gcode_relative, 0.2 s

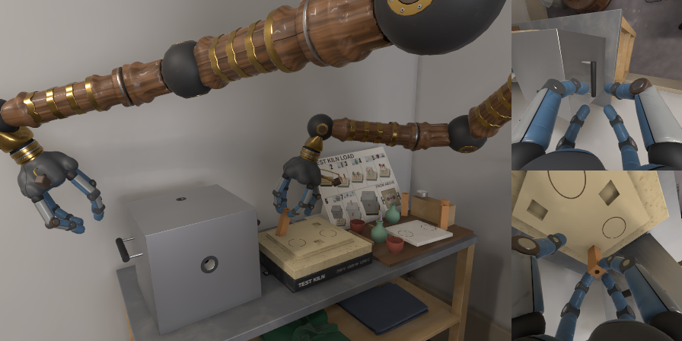R 717 24 184, 20 32 -93, -2 95 32, 93, tips 0 -85 179, 20 0 180, 0 28 179, -20 0 180. L 718 604 299, 0 -46 -89, -71 63 -32, 47, tips 0 34 179, 34 0 178, 0 -34 178, -34 0 178. Base. Camera -170 613 600, 85 -46 -26, -49 -87 -5

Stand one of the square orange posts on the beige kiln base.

T1 G91 G1 X1.7 Y1.2 Z-1.2 A-1.6 B1.6 C0.0 S92.7
T2 G91 G1 X0.0 Y0.0 Z0.0 A0.0 B0.0 C0.0 S48.0
